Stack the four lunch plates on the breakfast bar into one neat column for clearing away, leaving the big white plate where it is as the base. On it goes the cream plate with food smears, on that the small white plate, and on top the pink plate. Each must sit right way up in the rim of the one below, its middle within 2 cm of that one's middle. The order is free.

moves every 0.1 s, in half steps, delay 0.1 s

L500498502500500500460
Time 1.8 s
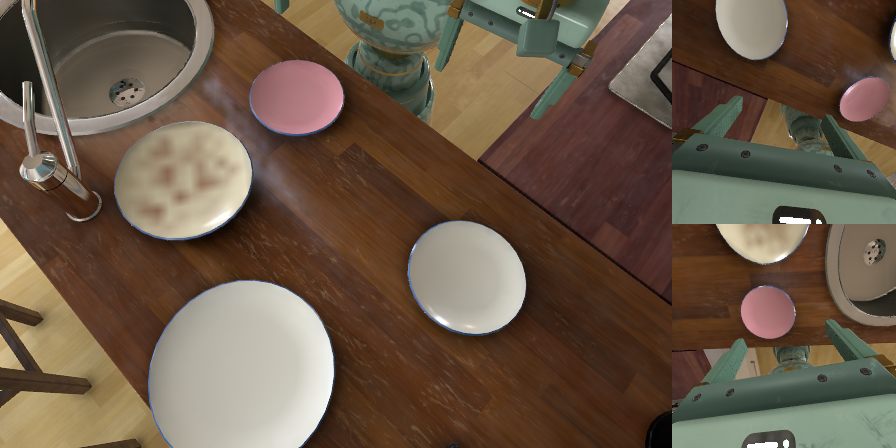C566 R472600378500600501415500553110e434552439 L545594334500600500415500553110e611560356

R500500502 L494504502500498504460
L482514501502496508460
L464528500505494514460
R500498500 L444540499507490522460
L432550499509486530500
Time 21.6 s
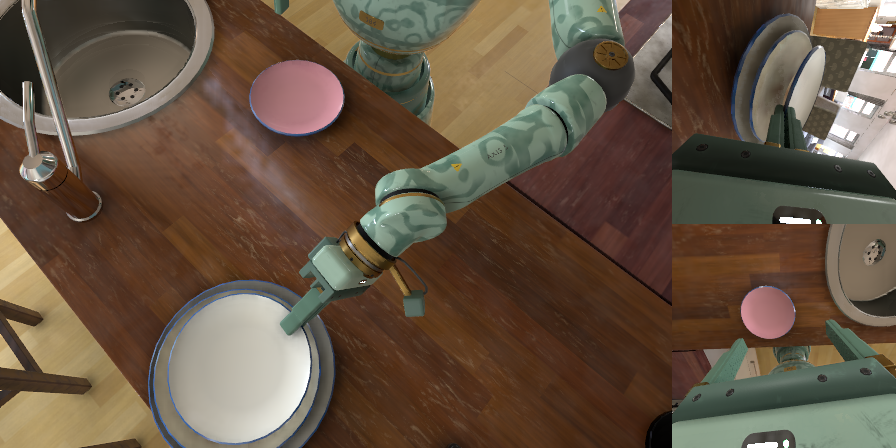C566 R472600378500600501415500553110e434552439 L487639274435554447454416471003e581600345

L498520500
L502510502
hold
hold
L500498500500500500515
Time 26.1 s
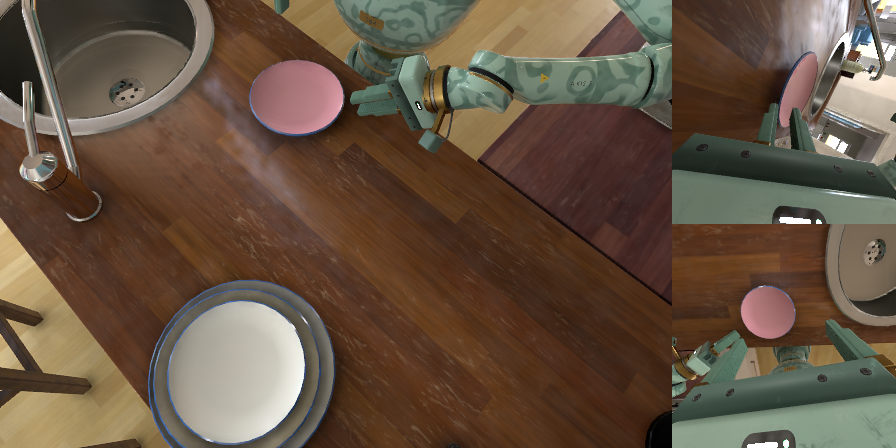C566 R472600378500600501415500553110e434552439 L512643369419553525450415516018e628603359

hold
L496510504
L492520506
L484524507
L476522507
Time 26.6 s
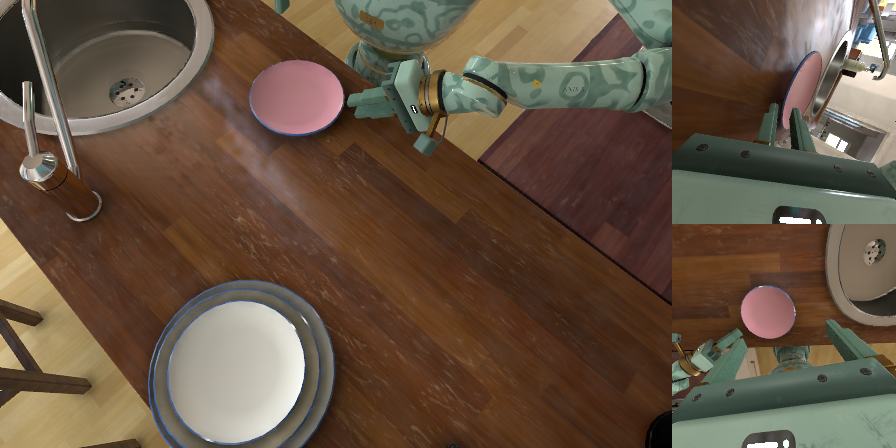C566 R472600378500600501415500553110e434552439 L511646369419553526450415516018e627604358

L472516509
L471510511
L474504509
L478502507
hold
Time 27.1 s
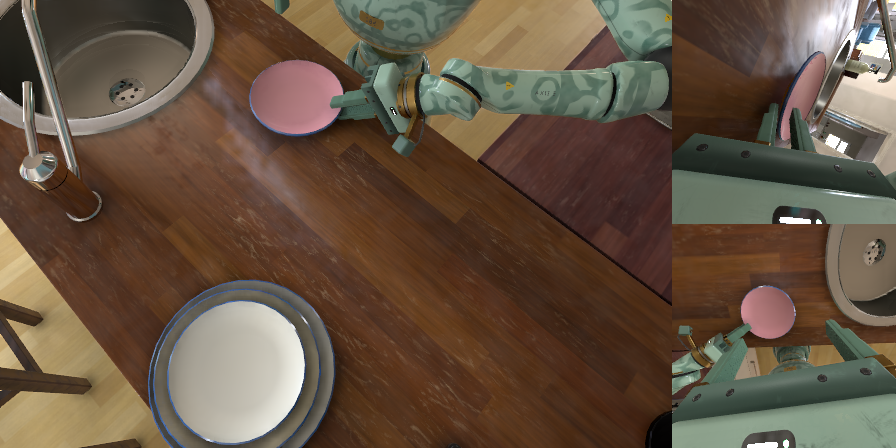C566 R472600378500600501415500553110e434552439 L503649372419553526450415516018e620607355

hold
hold
L500498502
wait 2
L500498502500498500482
L498496502
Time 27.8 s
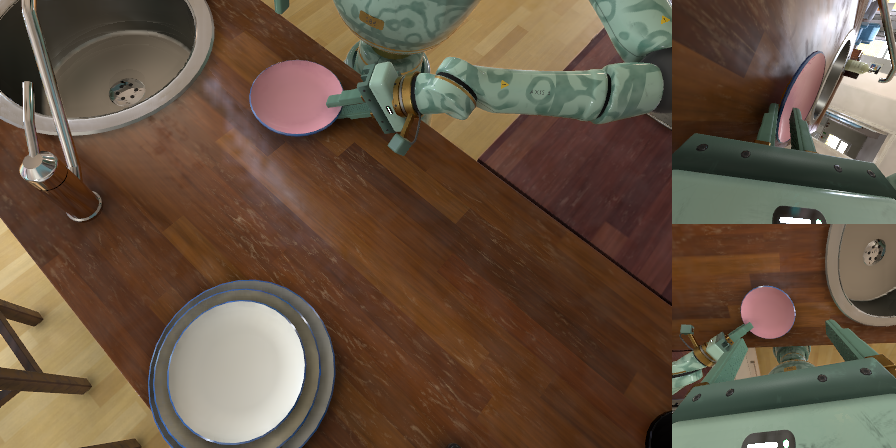C566 R472600378500600501415500553110e434552439 L502649372419553526450415516018e618608354

L498484500
L500470500
L500452494e504472496
L501444488
L499450486
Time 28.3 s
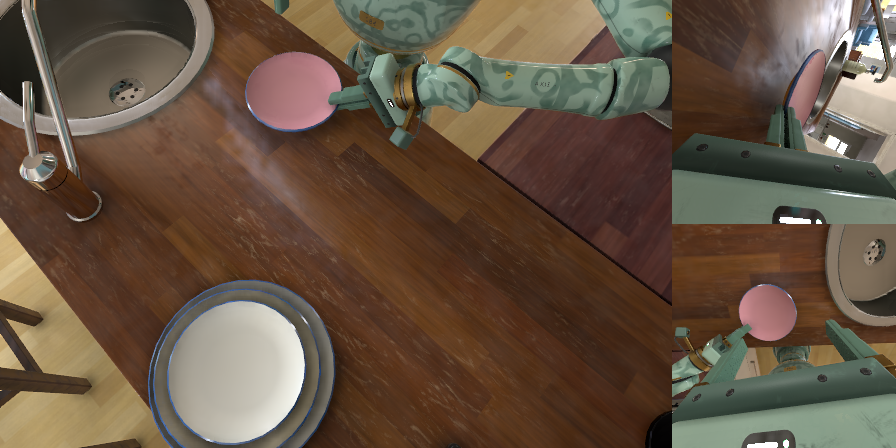C566 R472600378500600501415500553110e434552439 L502644371419553525449415515003e618605353

L497466486
L498482492
hold
L500496502
hold
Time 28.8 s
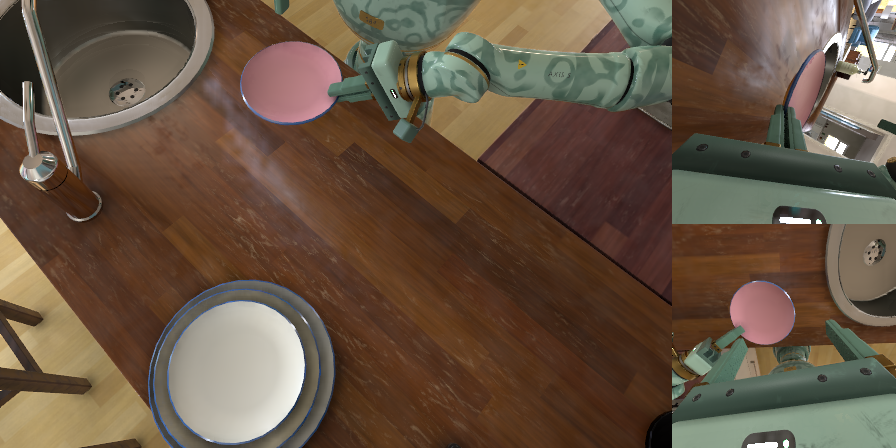C566 R472600378500600501415500553110e434552439 L502636369419553525449415516003e619601353

L500498498500500502500
L499498488500496502500
L495496474500492502500
L488496447500484500500
L482496421500476500500
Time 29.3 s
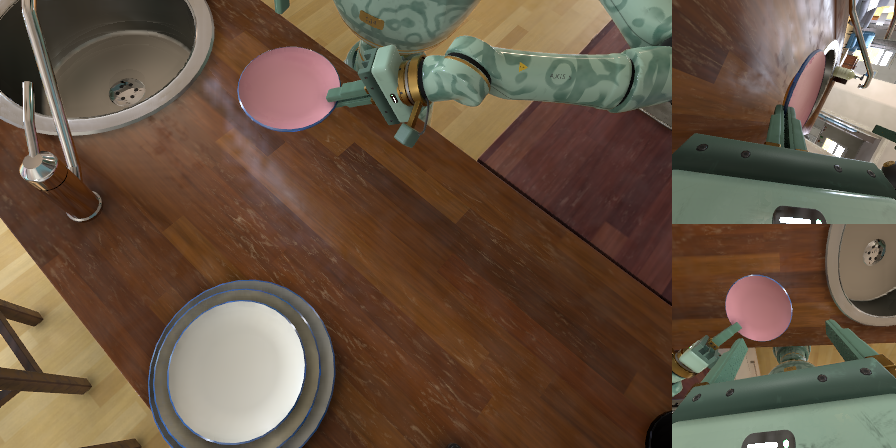C566 R472600378500600501415500553110e434552439 L501636364418553522449415514003e618601353

L478496401498468498500
L479494391498464498500
L479494387498464498500
L479494387498464498500
L479494387498464498500e461490484
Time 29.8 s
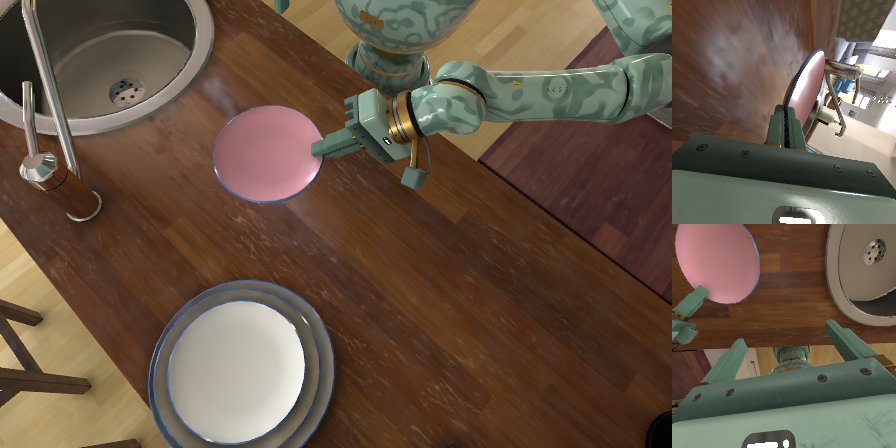C566 R472600378500600501415500553110e434552439 L494636333418556493444417496003e611600349

L479494385498464500500
L481494385498464500500
L483494387498462498500
L483492389498462498500
L481492387496464498500
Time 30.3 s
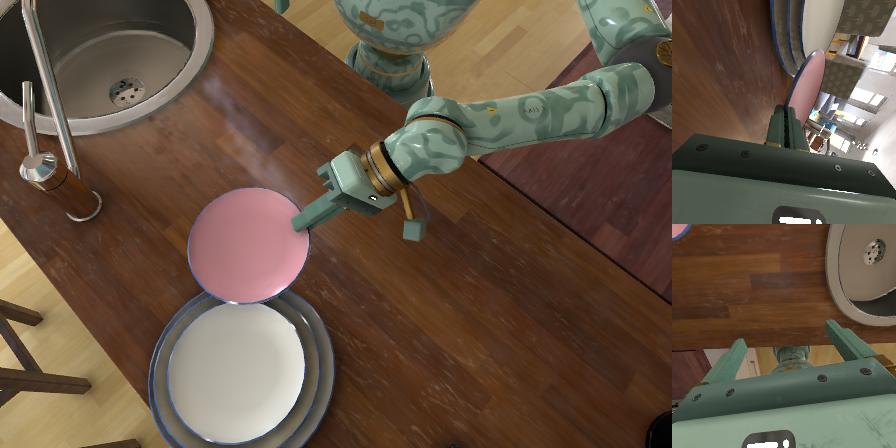C566 R472600378500600501415500553110e434552439 L488635303426559466446419477003e597599346

L481492389496464498500
L485492395496466498500
L488494415498468500500e432492499
L493498436498474500500
L494510458498484500500
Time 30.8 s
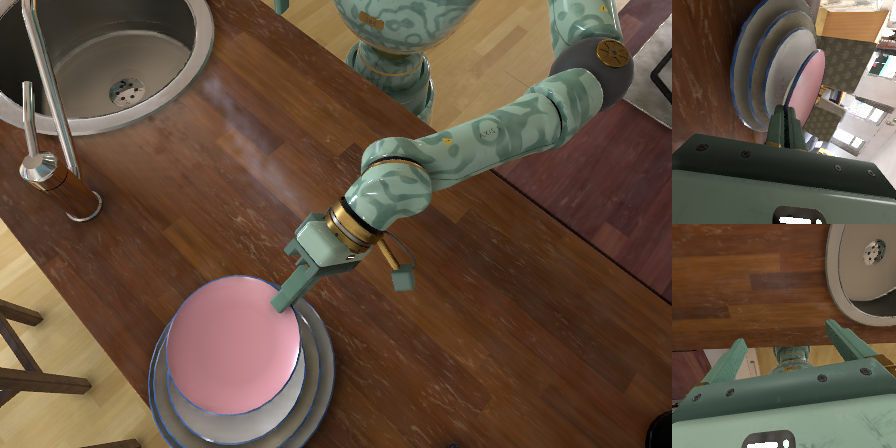C566 R472600378500600501415500553110e434552439 L484635277441560446453420463003e578598345

L495520474
L499526486
L500524496
L500514500
L500502502498500500500
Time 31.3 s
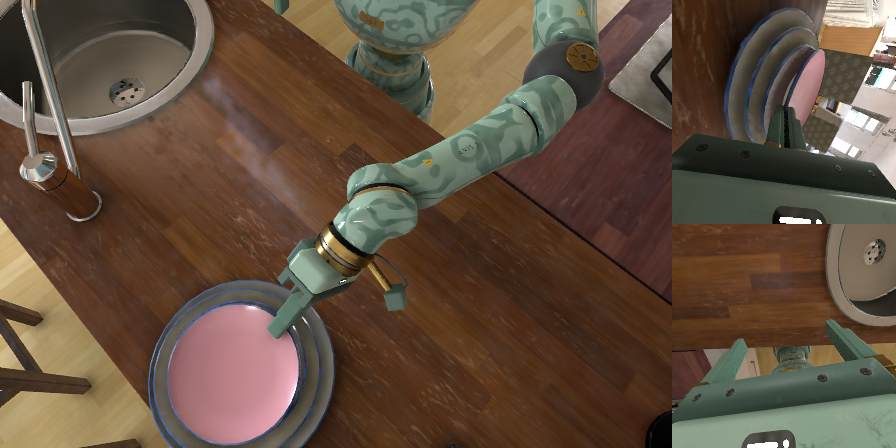C566 R472600378500600501415500553110e434552439 L483641274442560444453420462003e574601346

hold
hold
L502496500498500500515
hold
L500498502
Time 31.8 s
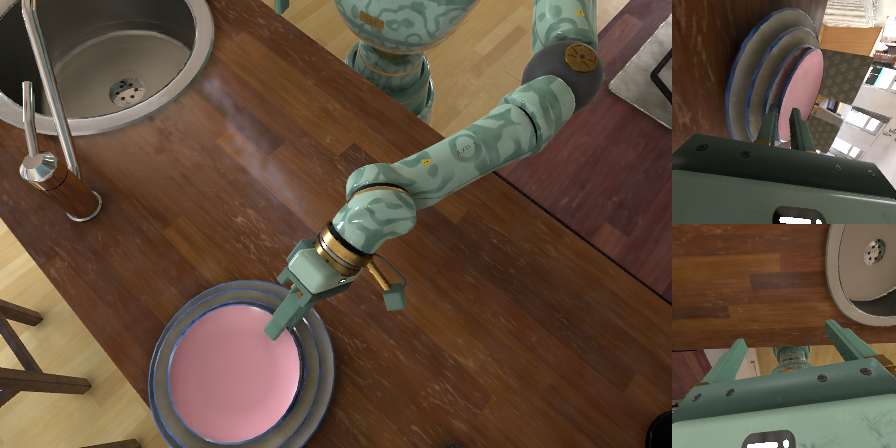C566 R472600378500600501415500553110e434552439 L483641273443560444453420463018e574601346

L500500502
L500500502502500500500
L500498502506500494500
L500494502513500489500
L502492506519500483500
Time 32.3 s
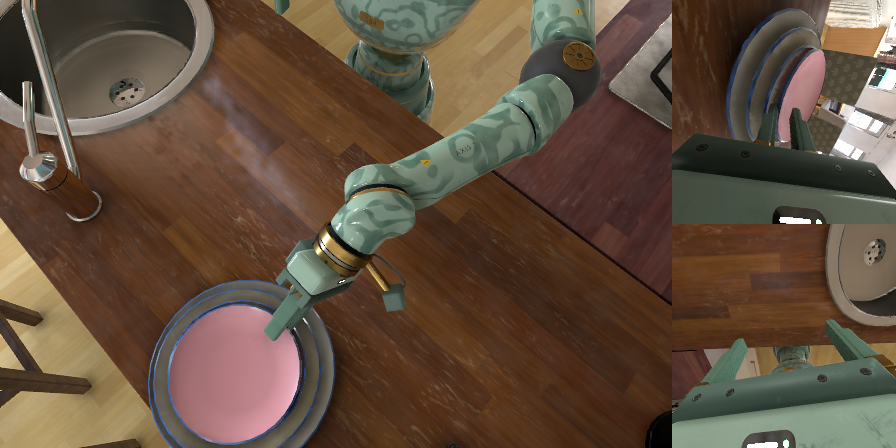C566 R472600378500600501415500553110e434552439 L483641274445563446451423460018e573601346

L508490510523500479500
L513488515523500477500
L517484519521500479500
L521476523
L525468525504500496500
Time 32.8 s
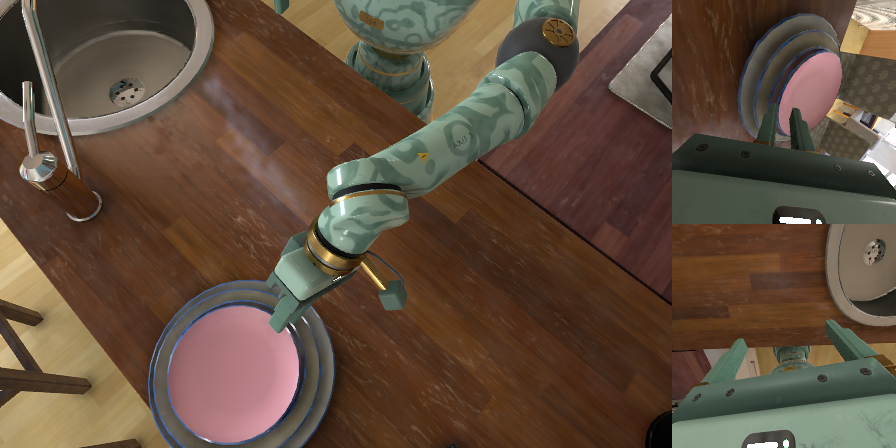C566 R472600378500600501415500553110e434552439 L486638277458581459438441448018e563595348

L525468523
L517474517e532480493
L510486510
hold
hold
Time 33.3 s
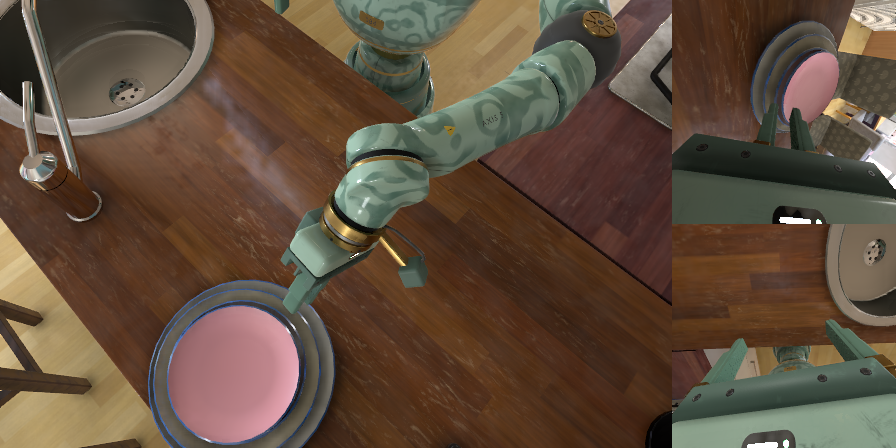C566 R472600378500600501415500553110e434552439 L490632281458582460438442447018e572590345

L500498500
L500496502500500500540
L504488506500500500540
L512476511500500500540
L521456519500500500540
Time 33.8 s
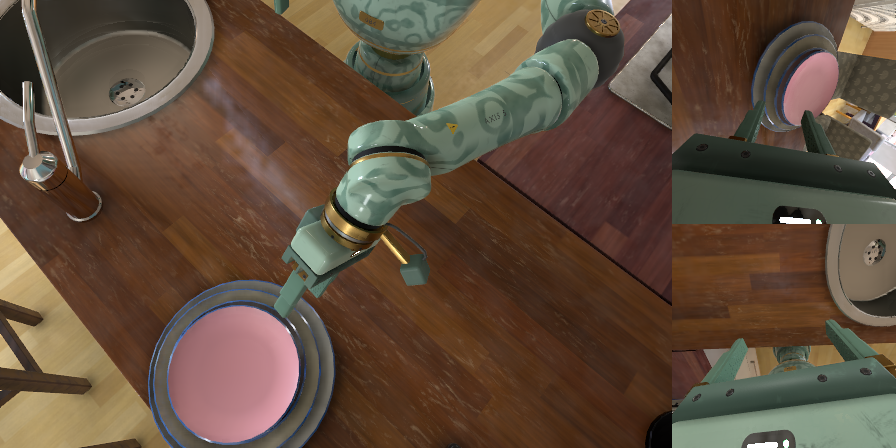C566 R472600378500600501415500553110e434552439 L491631282458582460438442447060e573590345

L527438527500500500540
L531432531500500500520
L529434531
L523448523
L515466515
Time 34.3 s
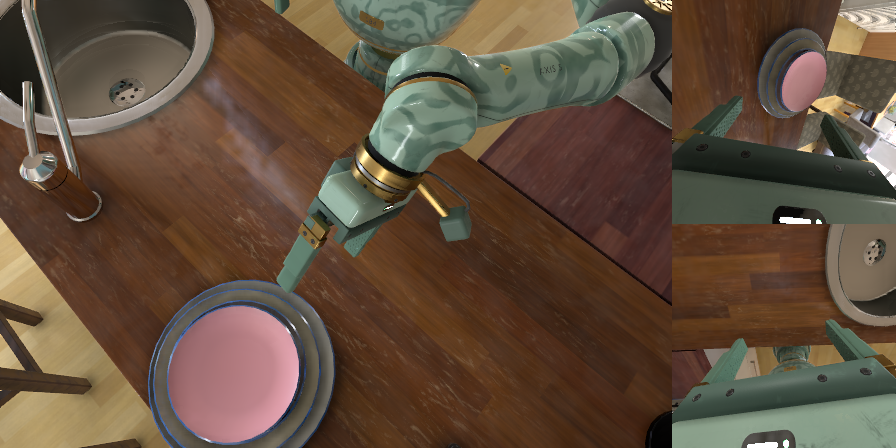C566 R472600378500600501415500553110e434552439 L498615288458581460438442447110e583583345

hold
L502494502
L500498502
hold
hold
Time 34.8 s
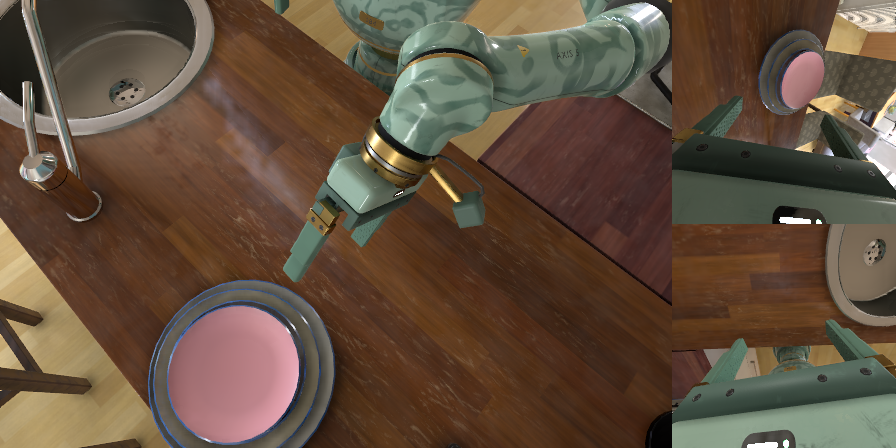C566 R472600378500600501415500553110e434552439 L499612289458582460438442447110e585581345

hold
hold
hold
hold
hold
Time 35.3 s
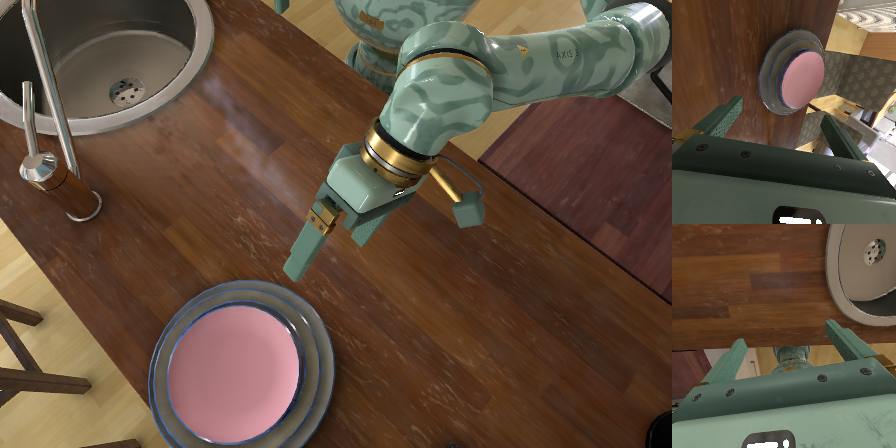C566 R472600378500600501415500553110e434552439 L499612289458582460438442447110e585581345

done
